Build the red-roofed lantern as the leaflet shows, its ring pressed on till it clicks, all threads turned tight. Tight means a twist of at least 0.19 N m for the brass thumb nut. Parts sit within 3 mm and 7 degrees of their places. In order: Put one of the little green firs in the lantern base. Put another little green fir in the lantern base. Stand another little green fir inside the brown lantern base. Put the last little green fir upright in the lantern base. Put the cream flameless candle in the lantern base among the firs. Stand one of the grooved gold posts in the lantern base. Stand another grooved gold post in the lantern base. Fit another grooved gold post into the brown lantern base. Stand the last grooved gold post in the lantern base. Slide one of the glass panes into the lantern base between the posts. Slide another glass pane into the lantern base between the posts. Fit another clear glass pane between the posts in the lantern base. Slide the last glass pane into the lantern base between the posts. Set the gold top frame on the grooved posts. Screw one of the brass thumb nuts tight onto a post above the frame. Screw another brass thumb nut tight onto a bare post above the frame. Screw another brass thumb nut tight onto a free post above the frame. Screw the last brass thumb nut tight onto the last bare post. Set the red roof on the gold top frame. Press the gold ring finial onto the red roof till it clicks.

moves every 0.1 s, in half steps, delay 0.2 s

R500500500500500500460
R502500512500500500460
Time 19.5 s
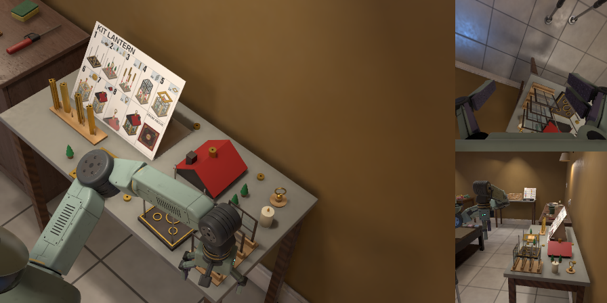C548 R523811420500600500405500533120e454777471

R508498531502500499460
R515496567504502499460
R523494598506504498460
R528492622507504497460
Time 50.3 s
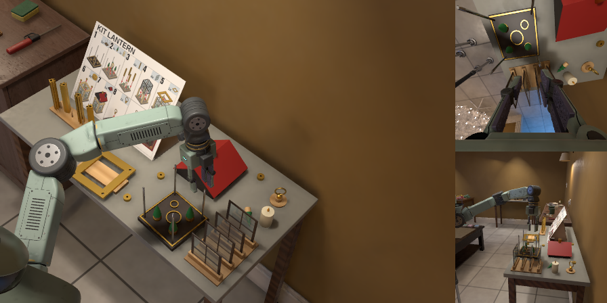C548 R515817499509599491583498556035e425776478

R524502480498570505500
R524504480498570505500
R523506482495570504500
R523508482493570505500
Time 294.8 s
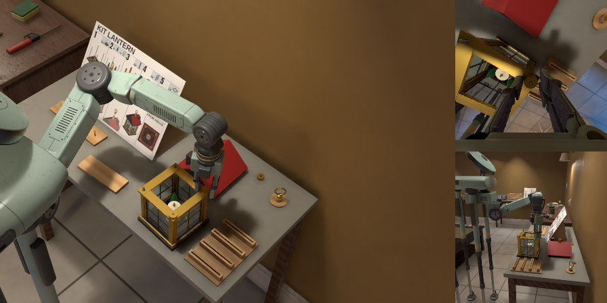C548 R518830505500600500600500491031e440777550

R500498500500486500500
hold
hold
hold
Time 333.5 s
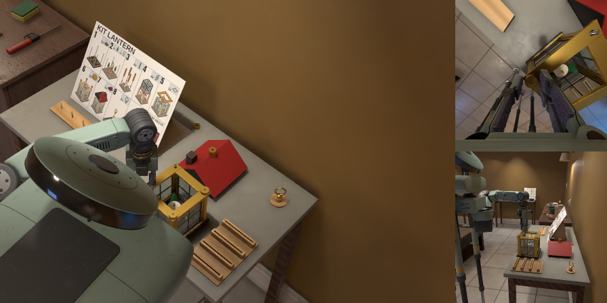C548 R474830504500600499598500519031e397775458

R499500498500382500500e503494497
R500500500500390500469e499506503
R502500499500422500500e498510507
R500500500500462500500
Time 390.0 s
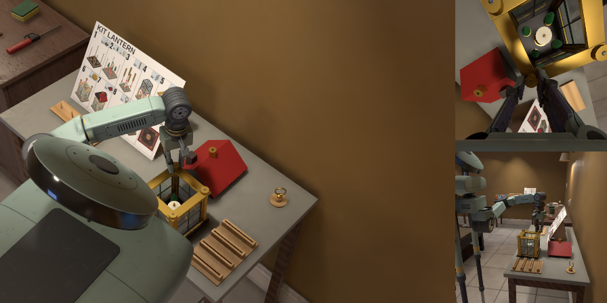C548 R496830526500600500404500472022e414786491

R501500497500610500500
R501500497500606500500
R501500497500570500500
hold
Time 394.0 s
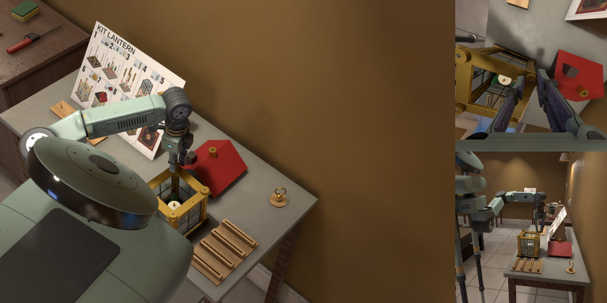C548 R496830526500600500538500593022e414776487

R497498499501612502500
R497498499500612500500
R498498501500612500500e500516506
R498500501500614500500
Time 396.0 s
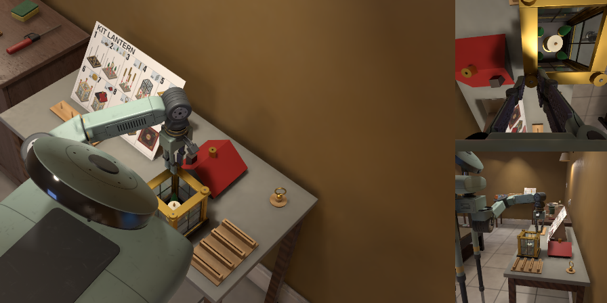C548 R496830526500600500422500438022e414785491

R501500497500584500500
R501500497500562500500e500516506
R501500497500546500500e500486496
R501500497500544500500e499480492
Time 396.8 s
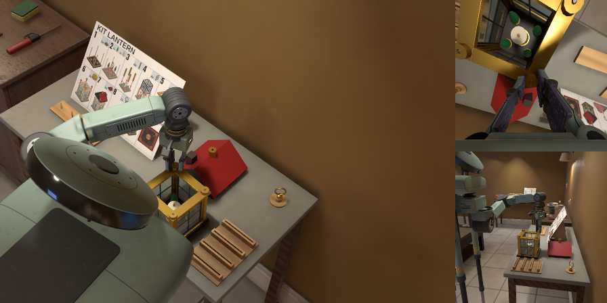C548 R496830526501600500407500536022e414785491

R501500497500544500500
R499500498500542500500
R499500498498528501500
hold
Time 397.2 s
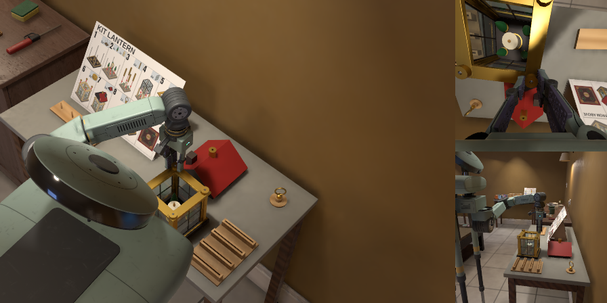C548 R496830526501600500422500562022e414789492

R500500500500496500500
hold
hold
hold
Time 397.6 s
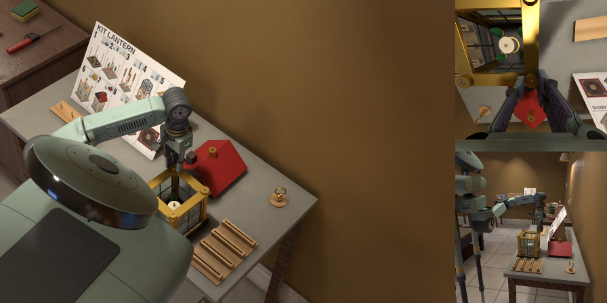C548 R496830526500600500429500570022e414790493

hold
R500500500500504500500
R500500500500510500500
R500500500500514500500
R500500500500516500500
hold
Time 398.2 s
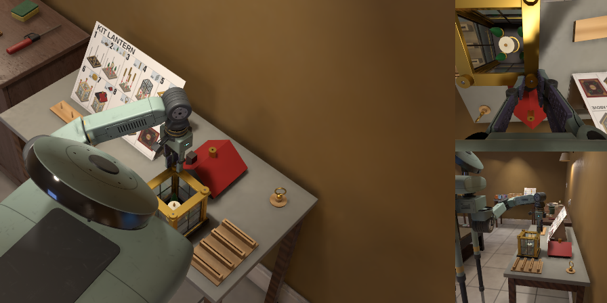C548 R496830526500600500430500571022e414790493

hold
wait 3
R500498500
hold
hold
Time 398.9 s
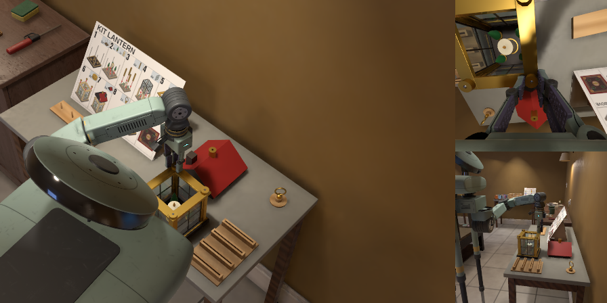C548 R496830526500600500434500575022e414791493

R500498500500502500512
hold
hold
hold
hold
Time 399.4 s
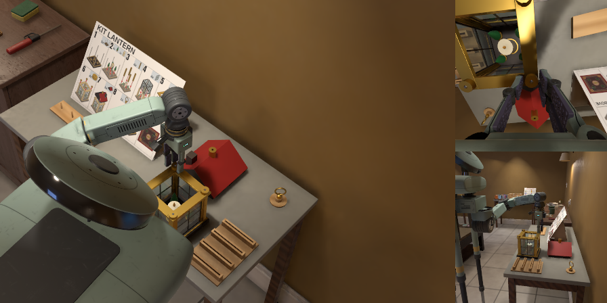C548 R496830526501600500435500576034e414791493

hold
R501486502
R501472502500496500500
R507466506500482500500
R511472511500464500514
R515478516500448500500
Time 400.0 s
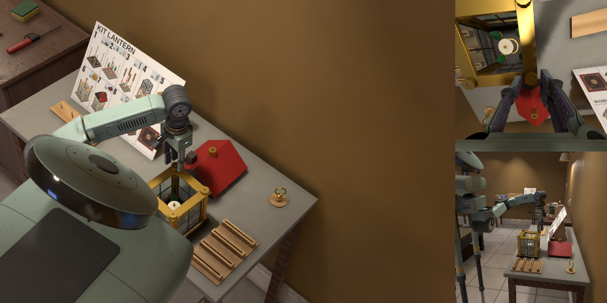C548 R496827526501600500434500575034e415789493

R518484519500436500500
R521488520500432500500
R521492520500430500500e522460500
R521494520502430499500
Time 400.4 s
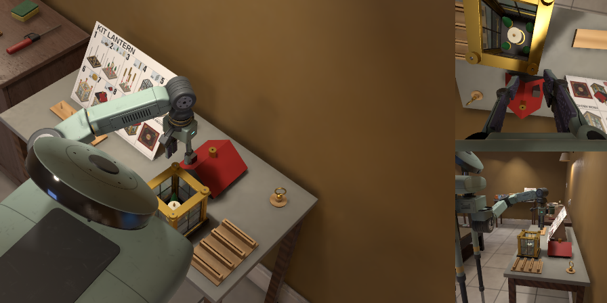C548 R499822529500600500413500549048e418783494

R519494521502430499500
R521496520500430500500
R519496521500430500500
R519498521500428500500e521498515
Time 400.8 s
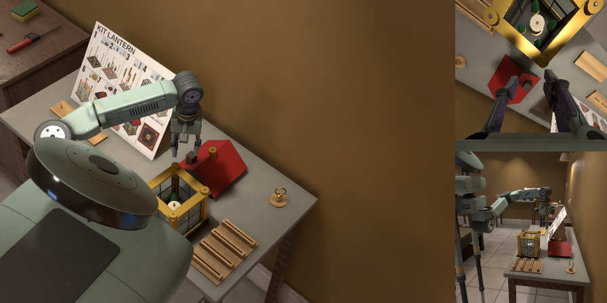C548 R503821533500600501400500501048e423776494

R521498520500428500500e522504519
R521500522500430500500
R521500522502430499500e522496513
R519500521502430499500e520508518
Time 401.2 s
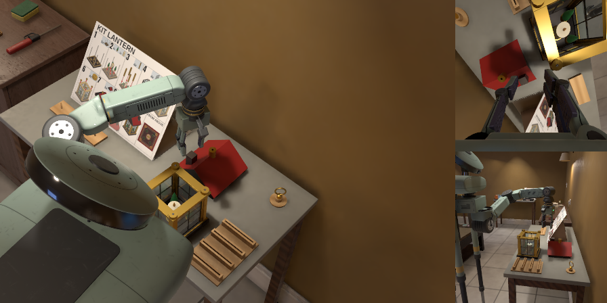C548 R507820537500600500412500453048e428774497

R519502521500430500500
R521502520500430500500
R521504520500430500500e521508515
R521508520500430500500e520516518
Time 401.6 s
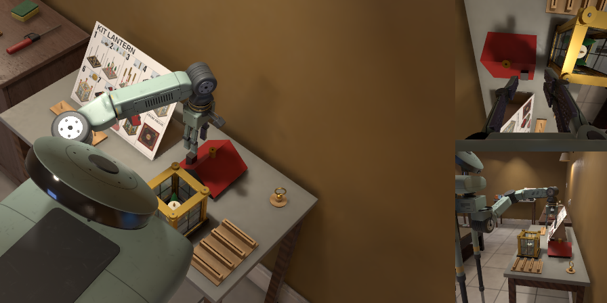C548 R511820542500600500446500416048e433773500

R519512523500428500500
R521514520502432499500
R521516520502430499500e520506512
R521524520500430500500e518522519
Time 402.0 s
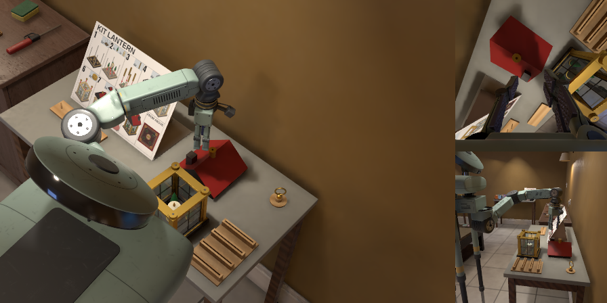C548 R515822546499600499492499400048e438774503

R519530521500428500500e520520518
R521534520500430500500
R518534519500436500500
R517532515502446499500
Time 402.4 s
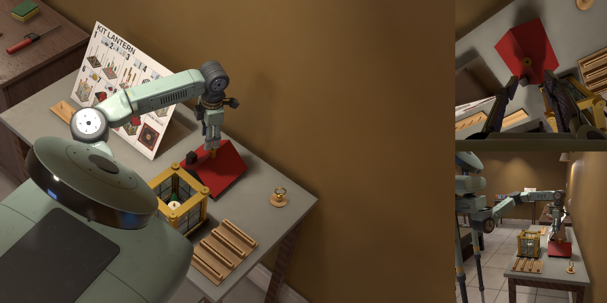C548 R520827550500600499542499409048e442776506

R511530511502460499500
R507530506500476500500
R503528503500488500500
R501518502
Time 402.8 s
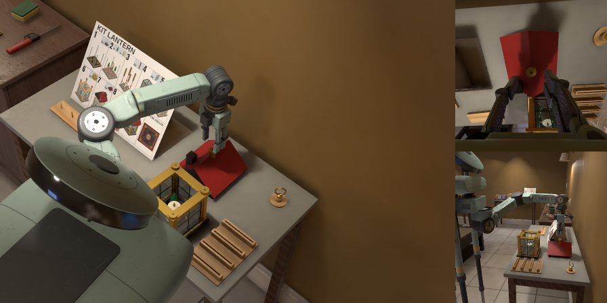C548 R523833553500600500573500431048e445777508

hold
hold
hold
hold
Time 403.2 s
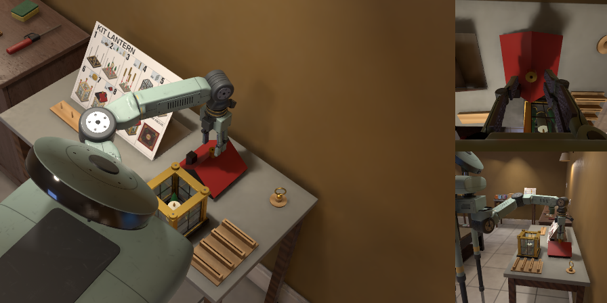C548 R523837554500600500576500436048e446778508

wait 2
R500512500500500500488
R501526502
R501540502
R503542501
R502534499
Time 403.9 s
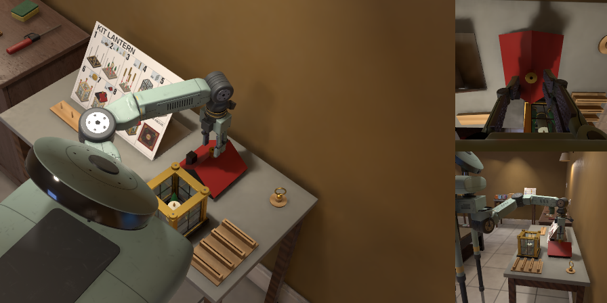C548 R523839554500600500576500435041e445779509

R500522500
R500512500
hold
R500500500
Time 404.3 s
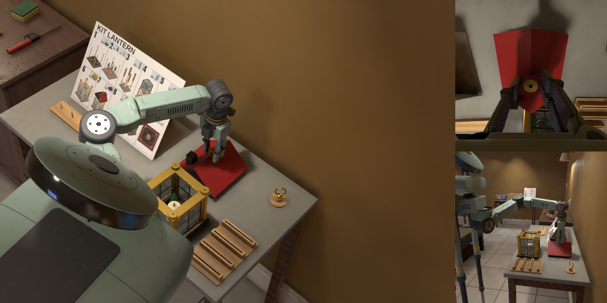C548 R524846554500600500576500435036e445782510

R500498500500500500476
hold
hold
hold
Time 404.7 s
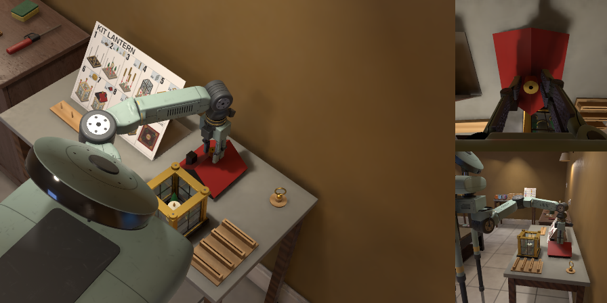C548 R524847554500600500576500435035e445782510

hold
hold
hold
hold
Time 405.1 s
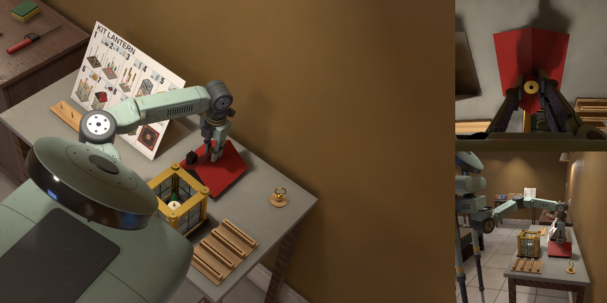C548 R524847554500600500576500436023e445782510

hold
hold
R500480500
R500456500
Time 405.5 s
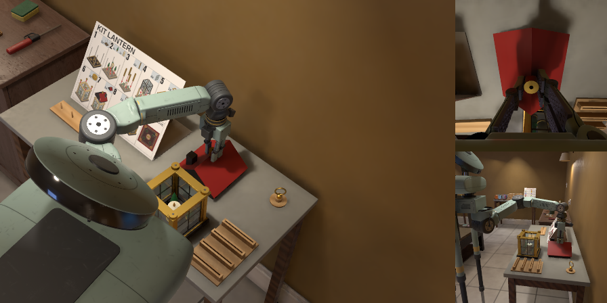C548 R524847554500600500576500436023e445782510

R500416500
R500384500
R500366500e516454487
R500368500501502502500e521472494
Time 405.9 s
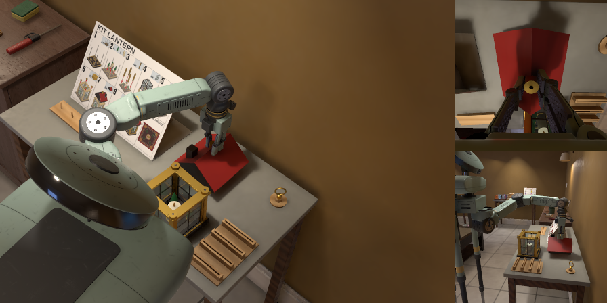C548 R524836554500600499576500435023e446779509

R499378496501508502500e521472494
R496394491500516500500
R488412481500534500500
R485436472500552500500
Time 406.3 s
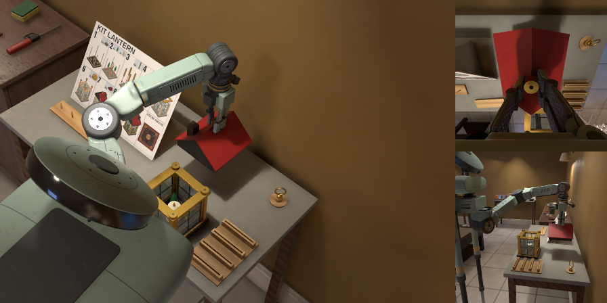C548 R523810554499600500574500433023e449771507

R481456467500562500500
R479468463500568500500
R479480461500570500500
R479488461501570502500e472500489
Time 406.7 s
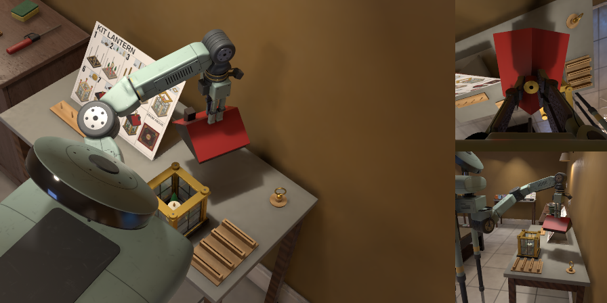C548 R520797548500600500544500410023e448767504

R479492461499572503500e472504489
R479494461498572501500e474510493
R479498461498572501500e471522498
R479498463500570500500e473520497
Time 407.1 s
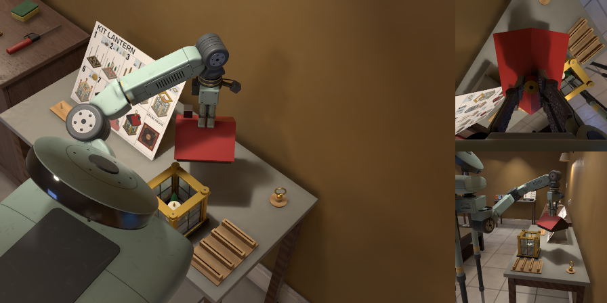C548 R516795540499600501494501400023e442768502

R479498461500570500500e474514493
R480500460498570501500e472500483
R480500460498572501500e471494479
R479500461500572500500e470502484
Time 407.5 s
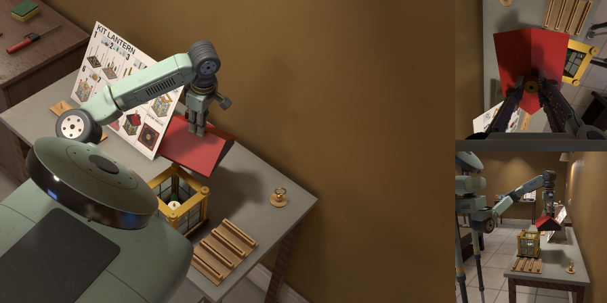C548 R511795532500600501447501415023e436772501

R479500461500570500500e471498481
R479502463500570500500e471500481
R479502461499572503500e472494477
R479502461500572500500e473502480
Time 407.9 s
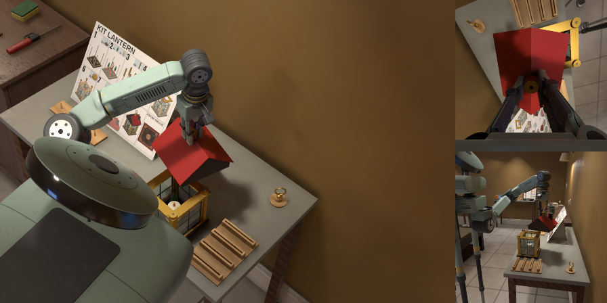C548 R507796524500600501412501452023e430772497

R479502463500570500500e472498477
R479504463500570500500e473504480
R479504461498570501500e474500478
R479504461498570501500e476508483
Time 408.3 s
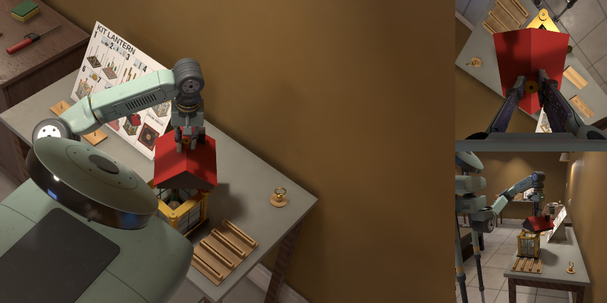C548 R503797516501600501400501502023e423772493

R480504465500568500500e477502479
R483506466500564500500e479508485
R485508472500552500500e481506484
R488514479500540500500e483502483
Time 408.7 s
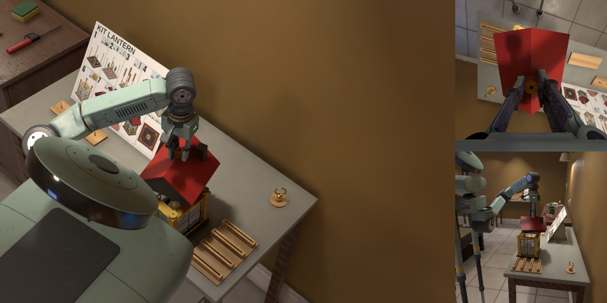C548 R498798509501600500413500549023e418773489

R493520488500524500500e486502486
R497522493
R499516498
R500506500500500500500
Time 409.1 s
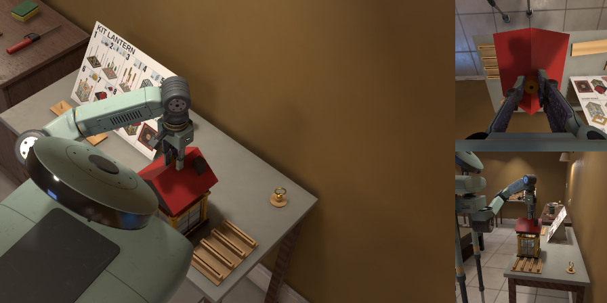C548 R496802505501600500428500569023e414774486

hold
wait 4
R500500500
R499504498
R497506499
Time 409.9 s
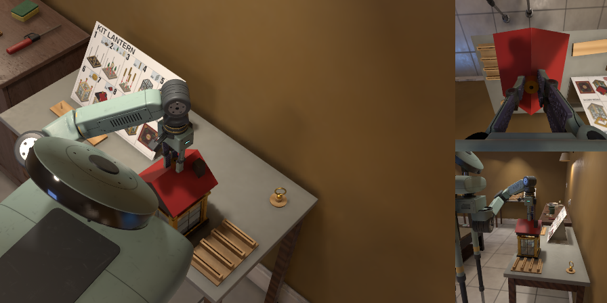C548 R496803505501600500428500569023e414775486

R497508499
R499510498
R500510500
R500510500
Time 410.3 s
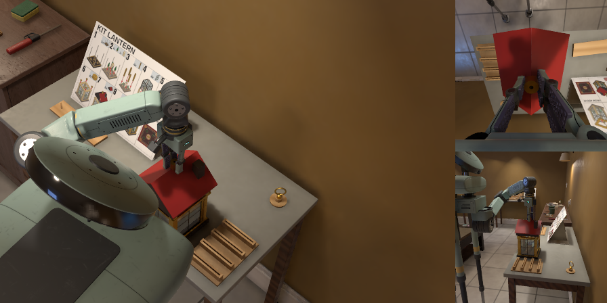C548 R496805504501600500428500569023e413776486

R500510500
R500510500
R500510500
R500510500
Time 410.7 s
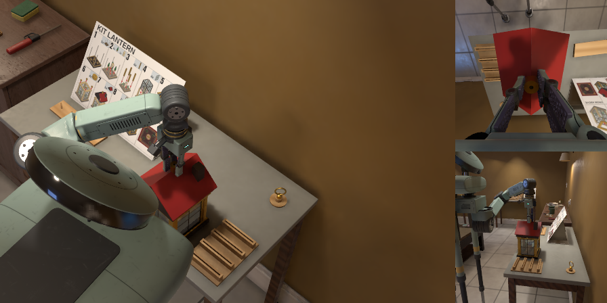C548 R496808504501600500428500569023e413778486

R500508500
R500506500
hold
R500498500
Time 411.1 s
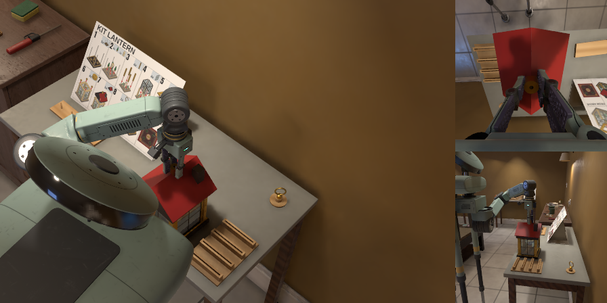C548 R496810504501600500428500569023e412779486

hold
hold
hold
hold
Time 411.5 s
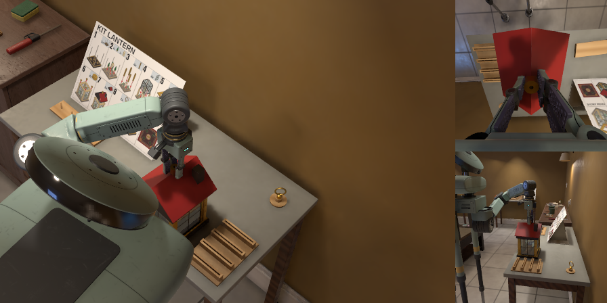C548 R496810504501600501428500569023e412779486

hold
R500500500500500500513
hold
hold
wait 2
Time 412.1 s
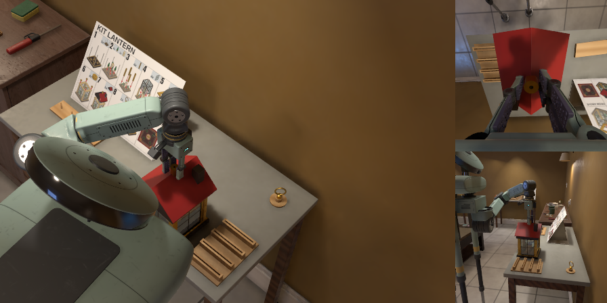C548 R496810504501600501428500569033e412779486

hold
R500480500
R502462499
R515452494500494500500
R532454490500486500500
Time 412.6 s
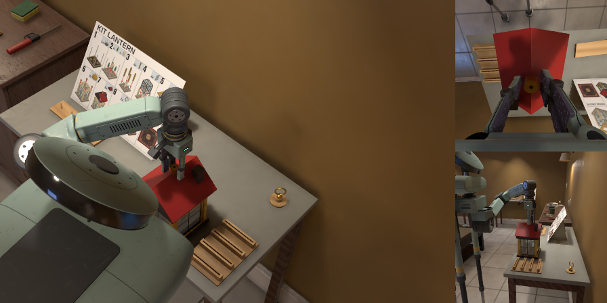C548 R496809505501600501428500569036e413779486

R566462483500472500500e555446520
R596472476500458500500e578444534
R619478469498448501500e600450547
R626482466500444500500e615462552
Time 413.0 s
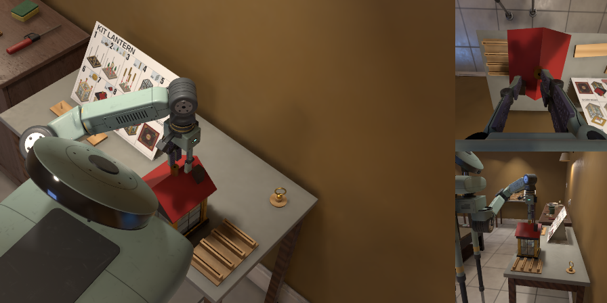C548 R503799503501600501421500562036e419770488

R630492465499444498500e624484559
R630500465501444497500e629496557
R632510464499442498500e637512556
R630518465501442497500e639518545
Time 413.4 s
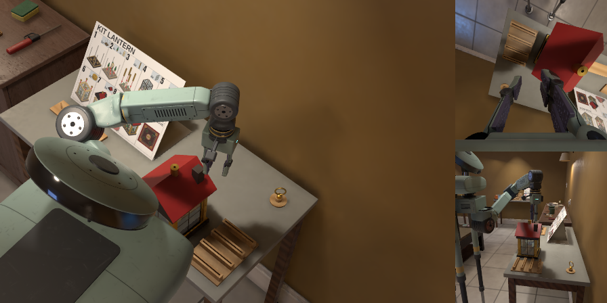C548 R528796496500600500404499528036e442762498

R621522468499448498500e624514527
R603522473501456497500e605512515
R570516482501468497500e575518512
R543512490501480497500e546514508
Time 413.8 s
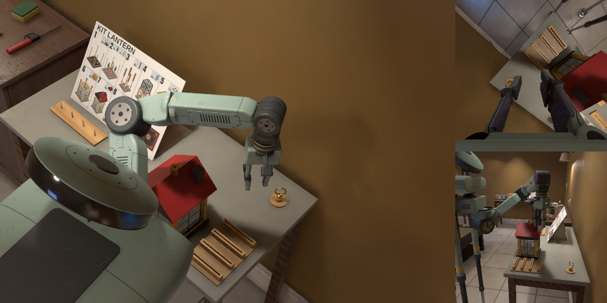C548 R554799488499600500401499489036e470764507

R520506497499490498500
hold
hold
hold
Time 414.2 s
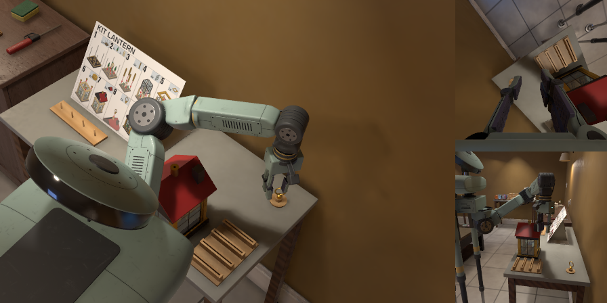C548 R564801486500600501404500473036e481766508

hold
B501503500
B502507500
B504513500
